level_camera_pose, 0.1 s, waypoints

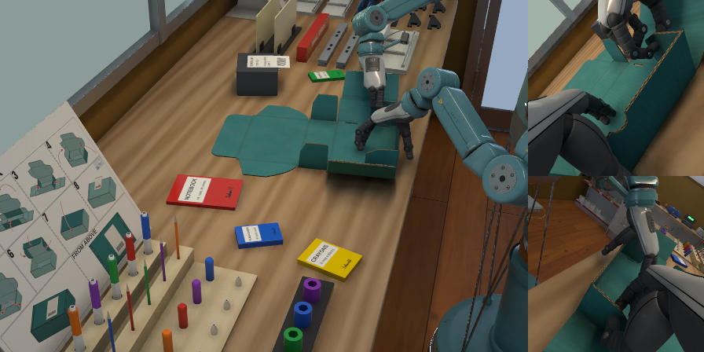R 295 838 1570, 17 99 -3, -18 0 -98, 0, tips 18 36 106, 19 52 108, 6 45 63. L 290 861 1426, 1 100 -1, 89 -1 -45, 96, tips 15 12 123, 21 -106 124, 4 -103 125. Base. Camera 879, 0 55 84, 100 -1 0
R574710643517599497482500402000t500500500i500500500m500500500 L572715607501600499589499455096t500500500i500500500m500500500 B500500500

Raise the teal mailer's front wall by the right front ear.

R573710643516599497483500402003t500496500i499505500 L573718606506600497589493455096m501489500
